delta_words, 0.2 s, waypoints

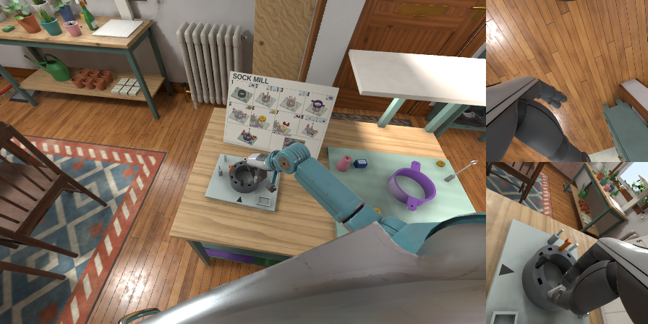R 46 632 395, 0 100 1, -72 -1 69, 2, tips 16 33 124, 16 56 126, 6 45 62. L -254 787 -476, 15 25 -96, 18 -96 -22, 96, tips 15 12 123, 21 -106 124, 4 -106 125. Base. Head -21 54. Camera 1505, 0 81 59, 100 0 0

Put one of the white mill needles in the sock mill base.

R down 1 open 1t500498500i500501500m500500500 L right 0
